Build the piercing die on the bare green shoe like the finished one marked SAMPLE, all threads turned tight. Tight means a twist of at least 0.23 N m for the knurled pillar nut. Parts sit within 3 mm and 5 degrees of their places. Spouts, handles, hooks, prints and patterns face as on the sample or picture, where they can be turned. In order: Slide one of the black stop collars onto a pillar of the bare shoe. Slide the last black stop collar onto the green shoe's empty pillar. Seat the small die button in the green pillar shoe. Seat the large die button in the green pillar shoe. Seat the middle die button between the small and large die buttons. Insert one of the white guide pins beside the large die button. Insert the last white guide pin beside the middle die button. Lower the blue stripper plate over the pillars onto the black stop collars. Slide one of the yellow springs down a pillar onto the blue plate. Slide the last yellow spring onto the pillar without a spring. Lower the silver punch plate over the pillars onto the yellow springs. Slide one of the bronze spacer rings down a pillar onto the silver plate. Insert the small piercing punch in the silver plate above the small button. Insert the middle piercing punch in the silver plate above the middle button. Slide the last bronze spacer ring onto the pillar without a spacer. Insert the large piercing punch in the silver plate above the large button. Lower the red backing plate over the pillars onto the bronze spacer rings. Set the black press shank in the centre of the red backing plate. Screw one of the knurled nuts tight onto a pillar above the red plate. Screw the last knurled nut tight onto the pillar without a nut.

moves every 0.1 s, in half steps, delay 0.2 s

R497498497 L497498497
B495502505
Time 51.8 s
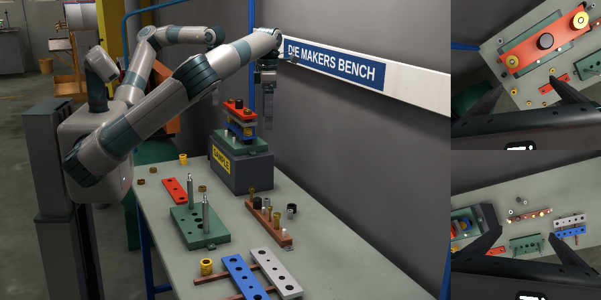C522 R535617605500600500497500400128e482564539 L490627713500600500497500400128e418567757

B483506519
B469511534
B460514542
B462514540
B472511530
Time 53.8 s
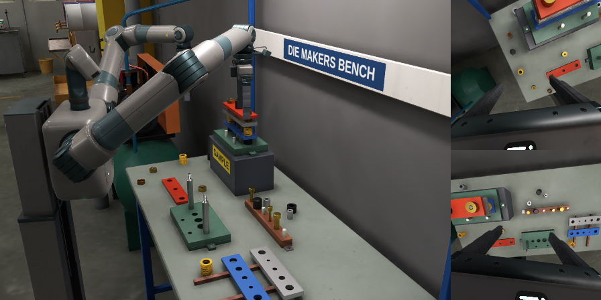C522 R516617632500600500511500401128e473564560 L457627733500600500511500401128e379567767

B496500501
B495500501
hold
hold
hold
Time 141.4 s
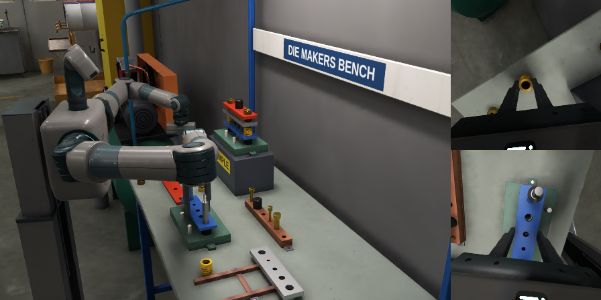C522 R475694595500600500406500465060e480613511 L448704742500600500600500496035e376628787

hold
hold
R499500499500500500510 L499486496
R499498499500500500509 L499474490
R499490499 L503456468
R497476497 L508444440
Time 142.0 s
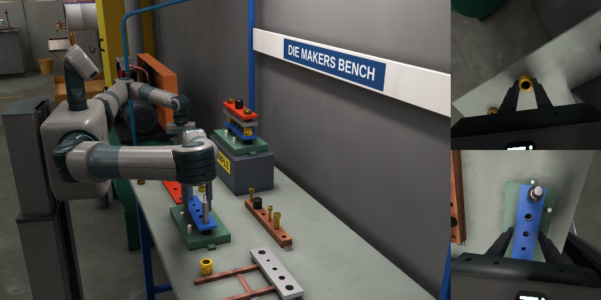C522 R475694595500600500406500465069e480613511 L448703742500600500600500496035e377628787

R497448497 L513438406e578460492
R499420496 L517438383e603450486
R500394497 L516440371500498500500
R507380493500500500483e476428491 L517442365
R538408477500502500500e474452477 L515446363
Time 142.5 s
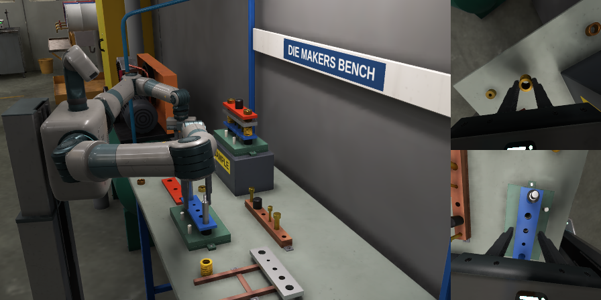C522 R475683595500600500406500465069e478607511 L451692724500600501600500496035e392621785

R572446458 L518446364
R601486442500504500500 L518448361
R613510432500504500500 L520448360
R608524420500504500500 L518448361
R592528408e472536444 L517446362497498500500e625434400
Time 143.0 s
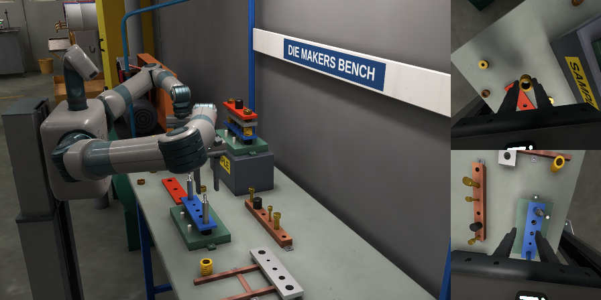C522 R489673587500600500406500467052e473603504 L455681697500600501600500497035e420608773

R550532391499504499500e455534428 L515446363e615434395
R510534379500504497500e437532411 L515446363e607436386
R475536372500504497500 L515446363e599440380
R455536371500504497500 L517446362500500500500e591440377
R448534372499504499500 L518448364500498500500e581444375
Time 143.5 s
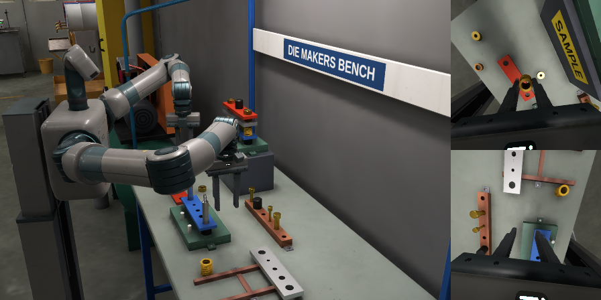C522 R499679566500600500405500469052e463610488 L459671670500600500600500498035e443595752

R447534374 L519448365e571448373
R445534375499504501500 L518448366e562452371
R446534379499504501500 L518448366e552456371
R450540395 L518448366e545460370
R461544417 L516452368499498499500e538466370
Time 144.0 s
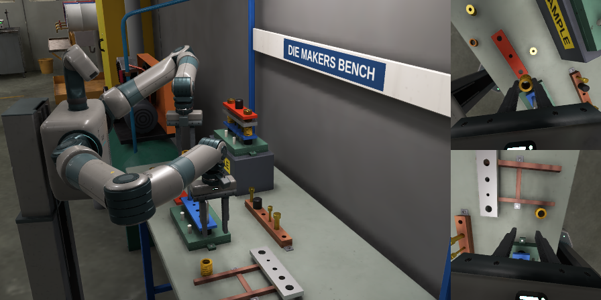C522 R489687540500600500404500472052e441618469 L463661642499600501600501499035e458583726

R473544449500502500500 L516464376e533474380
R487540474 L513482395e526486394
R494528490 L510502427
R497516500 L505518461
L501520486
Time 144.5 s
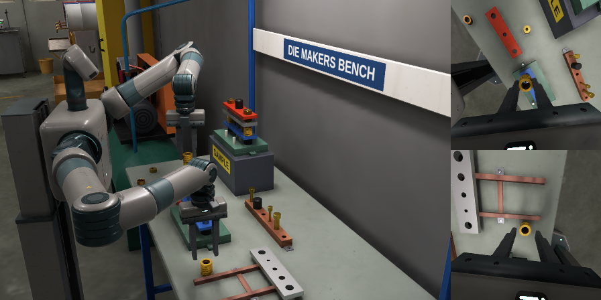C522 R484695529500600500404500473052e430623463 L466655619500600501600500499035e463578705

L497514497
L496506501
hold
hold
hold
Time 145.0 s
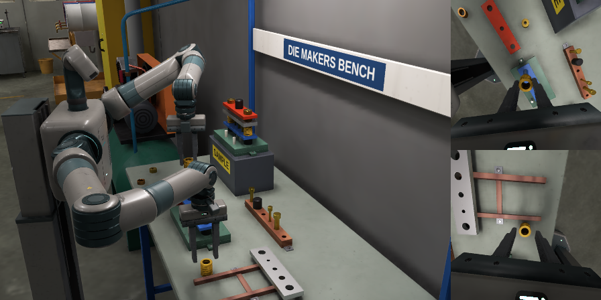C522 R484696529500600500404500473052e430624463 L467658616500600500600500499035e465579700

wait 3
L498498504
R498496504 L498498507
hold
L497498505
R498496504
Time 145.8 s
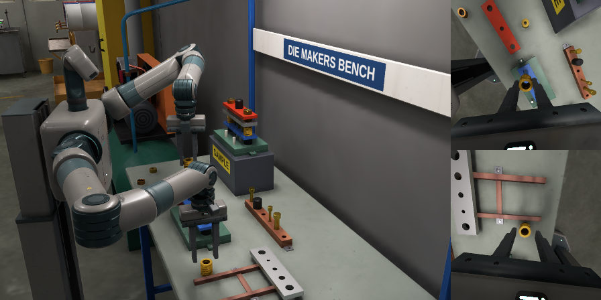C522 R484696529500600500404500473052e430624463 L467658616500600500600500499035e465580701

hold
hold
R500506503 L497508500
R500516503 L497516500
R500528503 L497528500
R501534501 L497534500
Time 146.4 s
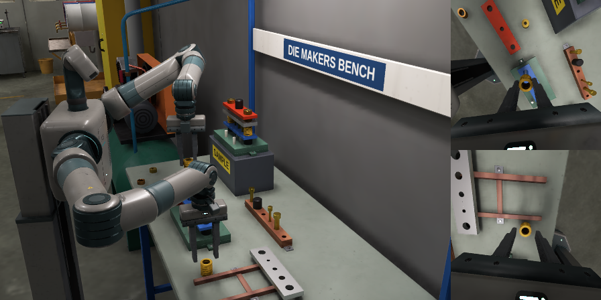C522 R484697529500600500404500473052e431624463 L467659616500600500600500499035e465580701

R500534503 L497538500
R499528501 L497542500
R499518501 L497550503
R499506501500500500460 L497560503
R497500503500500500460 L497570503e519538491
